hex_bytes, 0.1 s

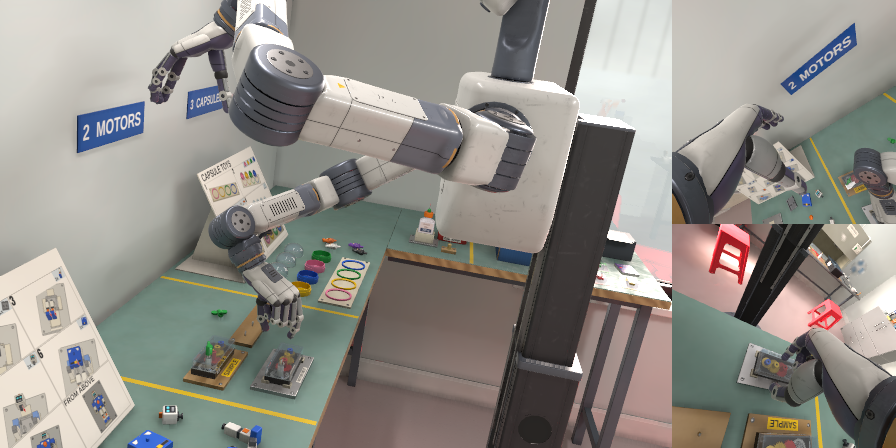R -35 608 1193, 6 100 0, 91 -6 -41, 26, tips 15 18 124, 15 74 125, 6 44 74, -10 40 66, -22 39 59. L -219 174 1143, 0 100 0, 98 0 -19, 96, tips 15 12 123, 21 -106 124, 4 -106 125, -13 -107 122, -28 -104 102. Camera 688, 4 30 95, 99 -13 0

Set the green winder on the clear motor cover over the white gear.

8277A57F47B88148E2B0D8008008008008008008008008008008008008008008007FF800800800800800000800800800800800800800800800800800800800800800
